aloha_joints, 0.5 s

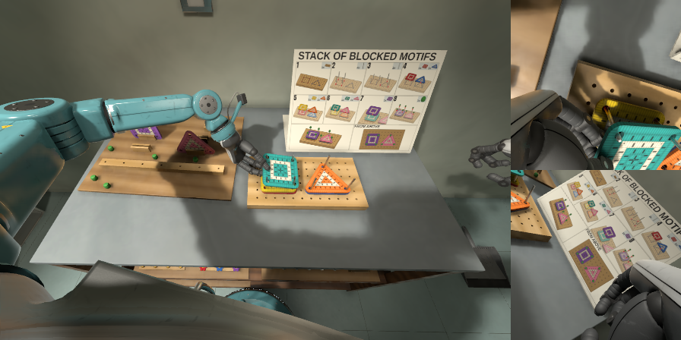R joints 79 71 -76 70 123 -56 -60, 556 -452 121, 8 9 -99, 71 69 12, 9, tips 18 30 107, 18 64 107, 7 43 74. L joints 78 41 -87 90 110 -63 113, 472 68 77, -27 -93 -26, -4 -26 97, 0, tips 15 -38 123, 24 -53 125, 6 -54 124. Torso joints 258. Base. Head 14 55. Camera 158 17 522, 56 14 -82, 24 -97 0
[1.365, 0.715, -1.511, 1.569, 1.922, -1.092, 1.964, 0.00, 0.015, -0.038, 0.123, 0.024, -0.053, 0.125, 0.006, -0.054, 0.124, 1.380, 1.232, -1.319, 1.213, 2.147, -0.970, -1.046, 0.10, 0.018, 0.030, 0.107, 0.018, 0.064, 0.107, 0.007, 0.043, 0.074, 0.258, 0.000, 0.000, 0.000, 0.244, 0.960]

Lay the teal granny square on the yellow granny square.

[1.371, 0.707, -1.523, 1.571, 1.903, -1.093, 1.984, 0.00, 0.016, -0.045, 0.121, 0.023, -0.049, 0.124, 0.006, -0.050, 0.122, 1.380, 1.233, -1.319, 1.214, 2.147, -0.970, -1.046, 0.10, 0.018, 0.029, 0.107, 0.018, 0.064, 0.107, 0.007, 0.044, 0.073, 0.258, 0.000, 0.000, 0.000, 0.243, 0.960]
